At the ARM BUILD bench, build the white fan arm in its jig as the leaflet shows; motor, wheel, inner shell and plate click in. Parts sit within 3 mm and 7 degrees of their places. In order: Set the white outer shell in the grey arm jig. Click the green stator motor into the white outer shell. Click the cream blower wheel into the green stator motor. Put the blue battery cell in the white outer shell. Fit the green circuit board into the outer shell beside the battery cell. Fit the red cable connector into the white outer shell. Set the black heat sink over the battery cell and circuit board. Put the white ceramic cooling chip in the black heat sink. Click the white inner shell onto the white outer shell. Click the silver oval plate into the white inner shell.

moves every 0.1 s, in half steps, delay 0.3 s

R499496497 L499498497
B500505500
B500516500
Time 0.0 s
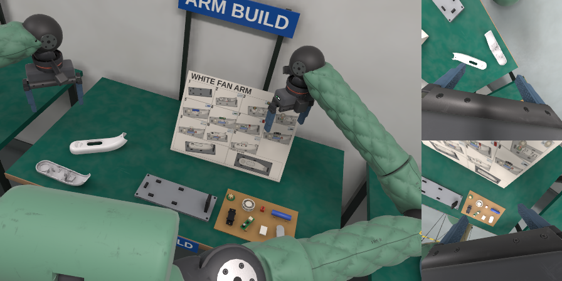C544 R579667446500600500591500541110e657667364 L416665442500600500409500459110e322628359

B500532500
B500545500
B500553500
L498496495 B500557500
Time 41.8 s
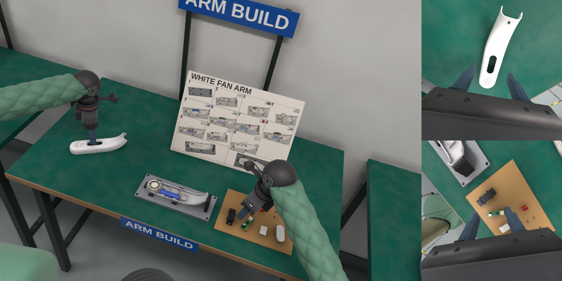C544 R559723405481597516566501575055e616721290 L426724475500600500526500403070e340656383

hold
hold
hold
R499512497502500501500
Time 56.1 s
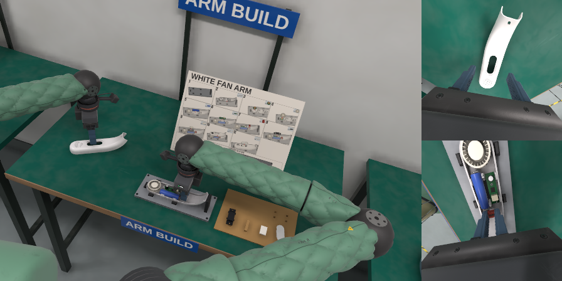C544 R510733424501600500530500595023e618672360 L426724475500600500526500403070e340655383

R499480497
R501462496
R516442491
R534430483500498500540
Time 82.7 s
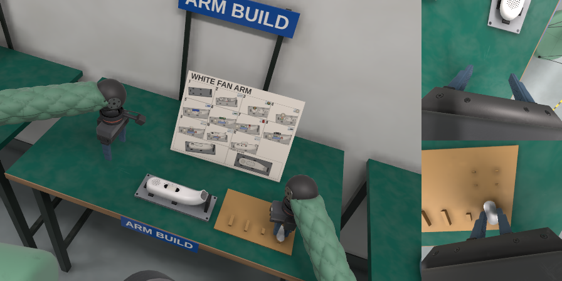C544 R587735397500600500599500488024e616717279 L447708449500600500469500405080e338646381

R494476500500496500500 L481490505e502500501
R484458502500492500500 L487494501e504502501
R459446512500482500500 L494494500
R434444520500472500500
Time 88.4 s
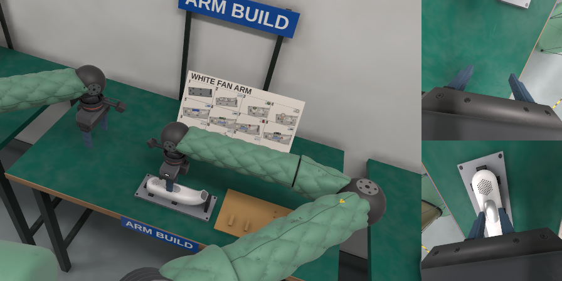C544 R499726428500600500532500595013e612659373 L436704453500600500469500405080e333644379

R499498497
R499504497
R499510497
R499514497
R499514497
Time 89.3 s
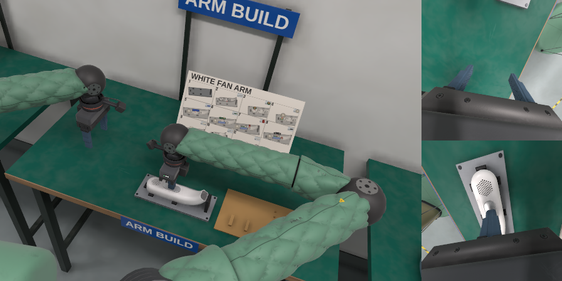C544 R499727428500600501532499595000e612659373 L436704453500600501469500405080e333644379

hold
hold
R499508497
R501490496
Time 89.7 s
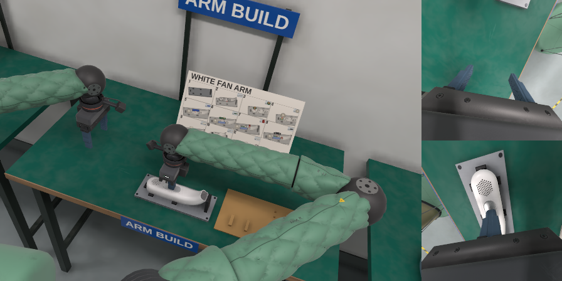C544 R499728428500600501532499595000e612659373 L436704453500600500469500405080e333644379

R517466489
R533442481
R552426471
R564420467500500500540
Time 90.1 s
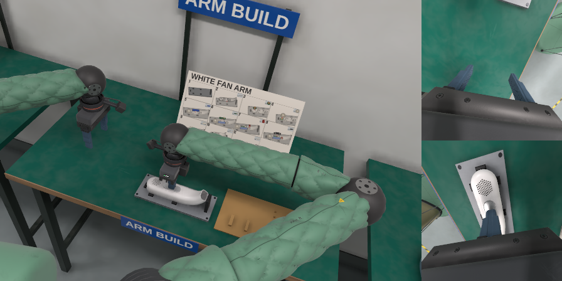C544 R500725428500600500532500595000e613661371 L436705454500600500469500405080e333644379

R571422467500500500540e523578436
R570424469500500500540e513576445
R563434475498500499540
R549446478499500497540
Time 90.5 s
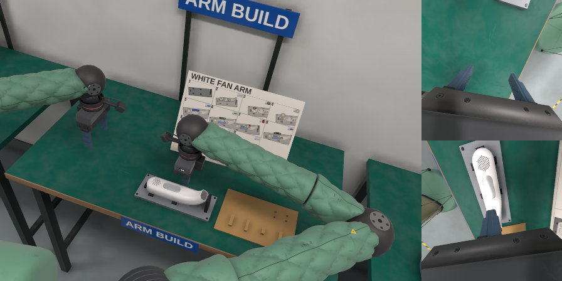C544 R513710421499600501532500595014e619676356 L436704453500600501469500405080e333644379

R537460482499500497525
R522474487
R514482492
R508488495
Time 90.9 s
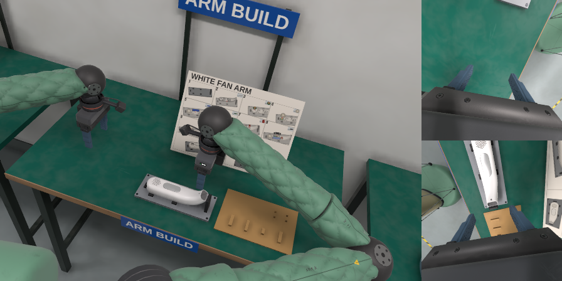C544 R524699417499600500532500595080e621687349 L436704453500600500469500405080e333644379

R504492495
hold
hold
hold
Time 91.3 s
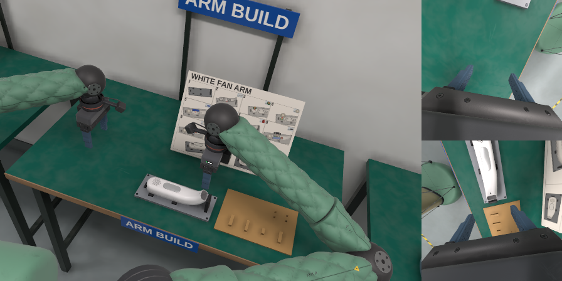C544 R527697416500600500532500595080e621689347 L436704453500600500469500405080e333644379

hold
hold
hold
hold
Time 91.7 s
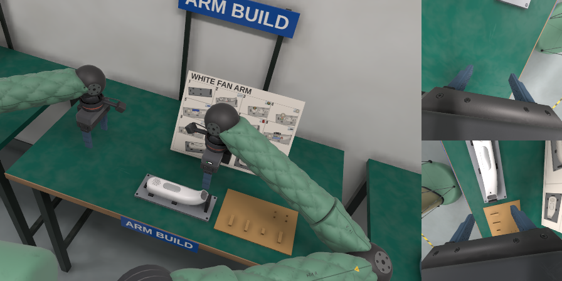C544 R527697416500600500532500595080e621689347 L436704453500600500469500405080e333644379

hold
hold
hold
hold
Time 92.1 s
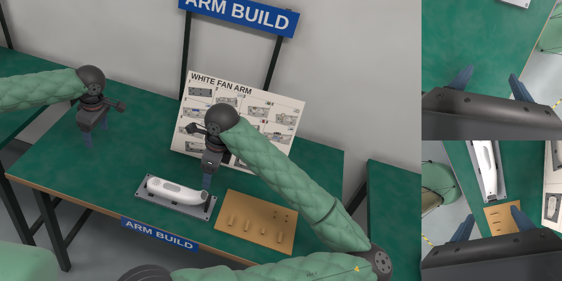C544 R527697416500600500532500595080e621689347 L436704453500600500469500405080e333644379

done
